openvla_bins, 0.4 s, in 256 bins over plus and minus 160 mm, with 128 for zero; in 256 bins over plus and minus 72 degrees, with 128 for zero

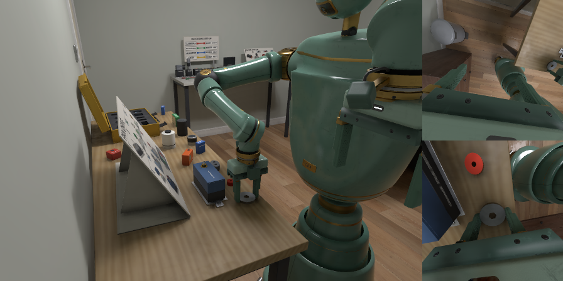R 107 166 807, 2 93 37, 92 -16 35, 53. L 238 52 392, 1 92 38, -38 -35 86, 110. Base. Camera 476, -1 -92 -38

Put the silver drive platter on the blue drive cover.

128 117 124 128 128 128 102 128 128 128 128 128 128 255 128 128 128
